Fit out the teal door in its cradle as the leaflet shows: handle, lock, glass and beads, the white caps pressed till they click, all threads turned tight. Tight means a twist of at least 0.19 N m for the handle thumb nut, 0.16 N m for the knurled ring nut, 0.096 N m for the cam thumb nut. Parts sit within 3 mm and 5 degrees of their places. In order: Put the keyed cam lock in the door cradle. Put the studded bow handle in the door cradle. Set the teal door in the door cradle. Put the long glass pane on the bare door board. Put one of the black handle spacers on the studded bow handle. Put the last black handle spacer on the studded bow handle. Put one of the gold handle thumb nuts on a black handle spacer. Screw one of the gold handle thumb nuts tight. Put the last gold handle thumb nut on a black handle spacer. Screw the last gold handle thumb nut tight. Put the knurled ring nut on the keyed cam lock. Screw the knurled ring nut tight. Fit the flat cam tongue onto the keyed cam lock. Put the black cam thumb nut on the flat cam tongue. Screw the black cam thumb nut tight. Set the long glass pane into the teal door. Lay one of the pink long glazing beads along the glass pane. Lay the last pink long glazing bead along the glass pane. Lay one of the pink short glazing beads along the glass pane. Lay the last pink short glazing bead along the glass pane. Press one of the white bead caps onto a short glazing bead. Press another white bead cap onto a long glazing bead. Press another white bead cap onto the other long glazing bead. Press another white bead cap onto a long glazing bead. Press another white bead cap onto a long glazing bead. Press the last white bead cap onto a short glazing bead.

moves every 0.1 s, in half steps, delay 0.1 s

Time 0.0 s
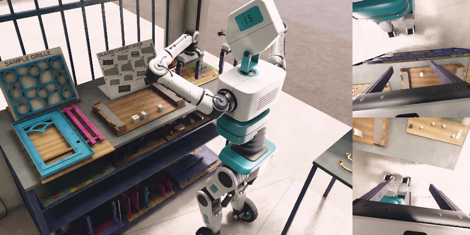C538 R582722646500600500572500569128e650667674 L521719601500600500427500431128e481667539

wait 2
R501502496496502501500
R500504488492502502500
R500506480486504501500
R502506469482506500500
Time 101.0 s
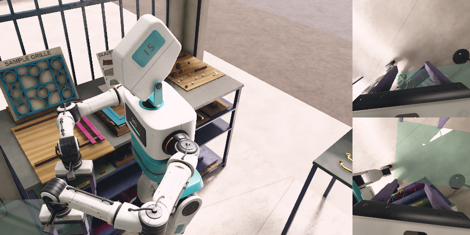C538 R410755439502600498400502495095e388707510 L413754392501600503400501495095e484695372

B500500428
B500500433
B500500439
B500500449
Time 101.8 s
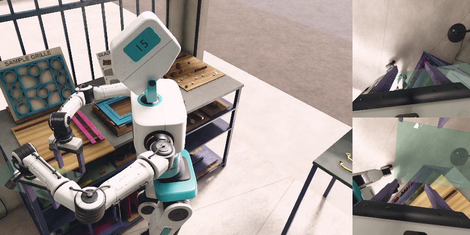C538 R393755472501600497404502529095e397707546 L380754427502600502404502529095e440695383

hold
R494490469
hold
hold
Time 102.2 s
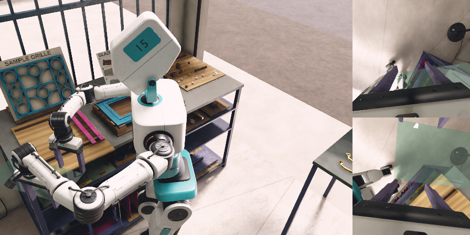C538 R394755471501600497404502530095e397707546 L380754427502600502405501530095e440695383

hold
B500500498
B500500491
B500500478
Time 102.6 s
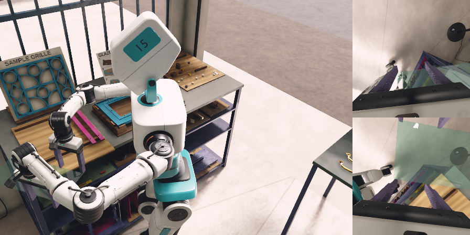C538 R393755472501600498405502530095e397707546 L380754427502600502405501530095e440695383

L510498541 B500500463
R491490473 B500500451
B500500441
L514496540 B500500434
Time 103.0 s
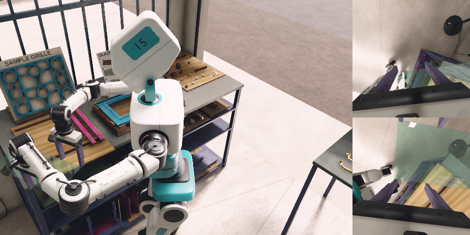C538 R390755485501600498409502541095e402707556 L371754442502600502409501541095e428695389

B500500429
B500500427
L520498537 B500500428
B500500432
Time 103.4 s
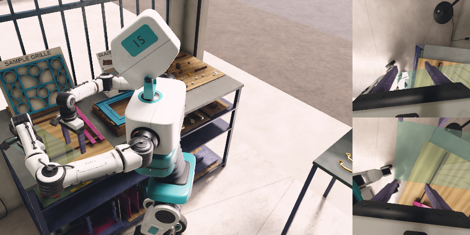C538 R389755508500600497420502560095e415707574 L361754470503600501420501560095e405695406

L525498532 B500500439
B500500448
B500500459
B500500473
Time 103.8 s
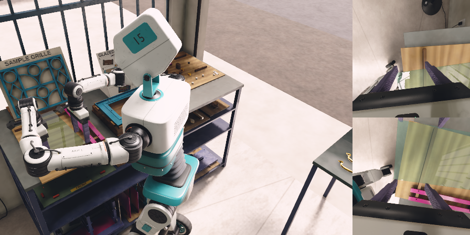C538 R391755526500600497432502573095e430707588 L357754494503600501432502573095e389695425

R478490474493496514500 L529498525 B500500487
hold
hold
L530498527
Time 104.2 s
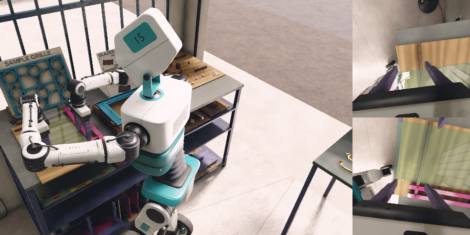C538 R392755530500600497434502575095e435707591 L357754499503600501435501576095e385695430

hold
hold
R464500485 L515510536
R452512493495498513500 L501524545512510489500
R443522499496500511500 L490532551
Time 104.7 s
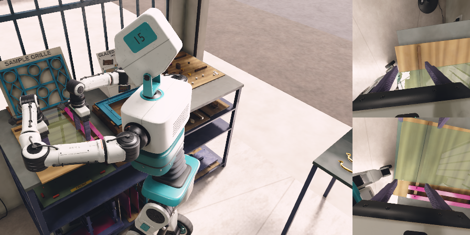C538 R390757531499600497434502576095e435708591 L355756500503600501435501576095e384695431

R437524502 L484534552513510491500
R435526503496500513500 L484536554513510491500
R437526502 L484536554513512491500
R443526499496500513500 L492536551
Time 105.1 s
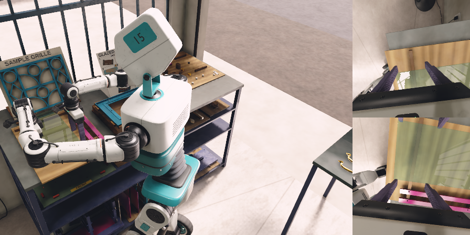C538 R381764536501600499436501577095e434709589 L346764505505600503436501577095e382699438

R452524495 L501534545
R461524489496498513500 L510532539511510494500
R469522486 L517530535
R474520483 L522528530
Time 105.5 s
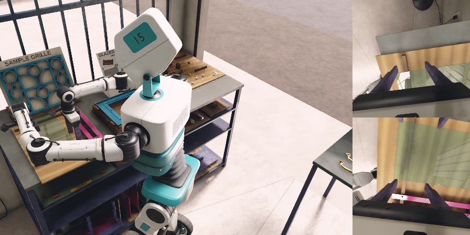C538 R376772538501600500437501577095e433712586 L340772509505600504437500577095e381703445

R476516482 L524522530
R478506482 L526512529
hold
R480492480
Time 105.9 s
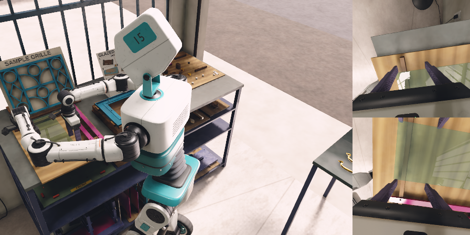C538 R376776539501600500437500577095e434714586 L340776509505600504437500577095e381705446

hold
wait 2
R480496482496498511500 L530504527
R482504481 L528510529
R480506482 L528512529
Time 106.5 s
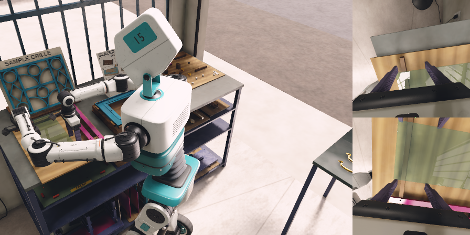C538 R376777539501600500437500577095e434715585 L340777509505600504437500577095e381706446

R480504482 L528510529
R480498480
L530500527
hold
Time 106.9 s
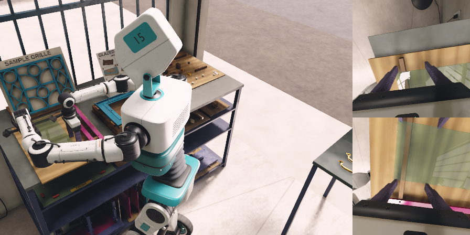C538 R376779539500600501437500577095e434716585 L340779509504600505437499578095e382707446

hold
R482496483 L525498524e499496504
R485496485496498509500 L522498520507508493500
R487496488497498507500 L518498519505506495500
R490496490497500505500 L515498515503504495500
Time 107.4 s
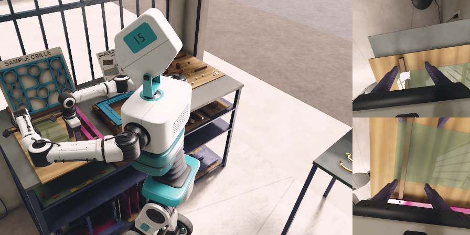C538 R376779539500600501437500577095e434716586 L340779509505600505437499578095e381706446

R493498493497500505500 L511498512504504497500
R493498495499500504500 L508498509502502498500
R496498499498500502500 L503498505
R498500500500500500500 L501498504502500498500
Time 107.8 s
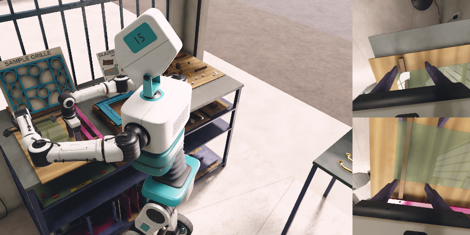C538 R376779539500600501437499578095e434716585 L340779509504600504437499578095e381706446

R500500502 L500498502500500500500
L500498500
R503500504 L498498498
hold
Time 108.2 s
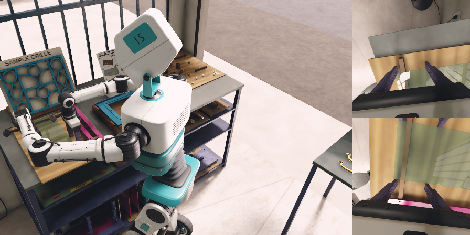C538 R376779539500600501437500578095e434716585 L339779509504600504437499578095e381706446

L498500498
hold
hold
hold
R500492500 L500492500
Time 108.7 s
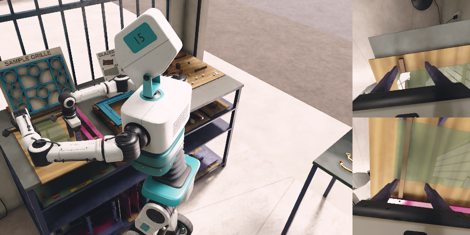C538 R376779539500600501437499578095e434716586 L339779509504600504437499578095e381706446

R500482500 L500482500
R500470500 L500470500
R500462500e499476504 L502462498
R500458500e499472504 L505452495
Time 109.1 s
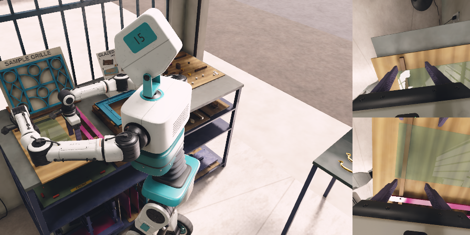C538 R376774539500600501437499578095e434714586 L339774509504600504437499578095e381704446

R500454500 L510442488
R500446500 L519426472498498500500
R500442500 L531416453498496500500
R502452500 L549430429498496500500
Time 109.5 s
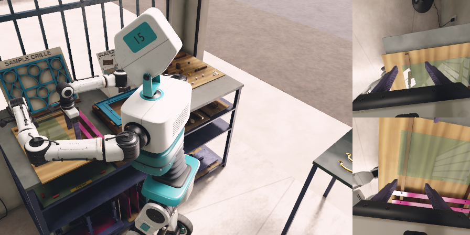C538 R376763540500600501437500578095e433708586 L342760505503600504436499577095e382699442

R500466500 L563456408498496500500e532480394
R500482500 L571476398498496500500
L575486395498496498500
L575490395498496498500
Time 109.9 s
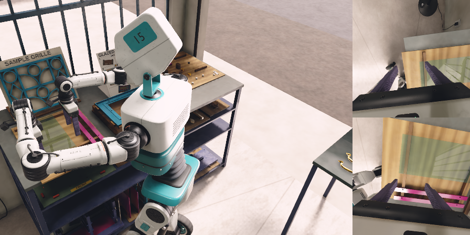C538 R376757540500600501437500578095e433704586 L356751485501600503434498575095e388694420

L575490395498494498500
L575488393
L575490393498496498500
L575490395496496499500
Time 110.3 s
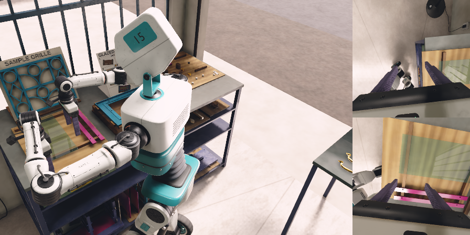C538 R376757540500600501437500578095e433704586 L372748462500600502431498573095e404696398

L573490398496496499500
L567490405498496498500
L559492417498496498500e591520455
L545494438e570520472
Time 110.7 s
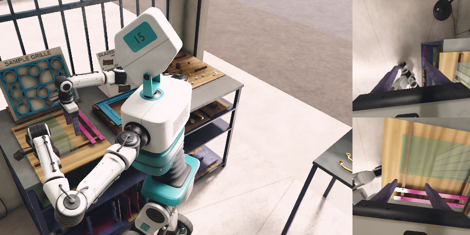C538 R376757540500600501437500578095e433704586 L387746441499600501429499570095e426699382

L530496457e546516487
L516498478
L505500493
hold
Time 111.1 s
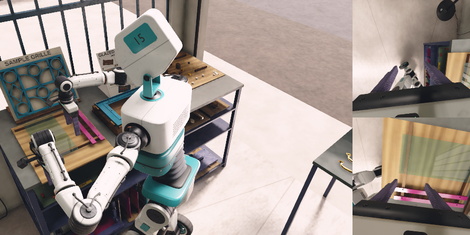C538 R376757540500600501437500578095e433705586 L393745433500600500429499570095e438703378

hold
B500500501
B500500505
B500500512
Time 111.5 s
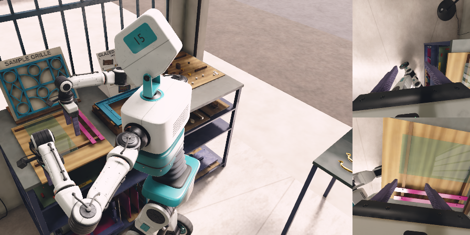C538 R376757539500600501437499577095e433705586 L393745433500600500428500570095e437702378

B500500521
R500500498 L502500498 B500500530
B500500539
B500500547
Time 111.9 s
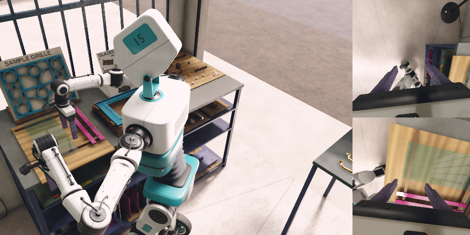C538 R374757531500600501431500573095e428705582 L398745426500600500424500564095e445702375

R500500498 B500500554
L500500498500498500500 B500500560
B500500566
B500500571
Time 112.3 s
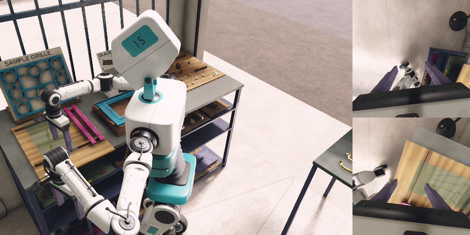C538 R371757509500600501420500560095e416705570 L413745410500600500413500550095e466702369

B500500574
L502500500 B500500577
B500500580
R502500498 B500500582
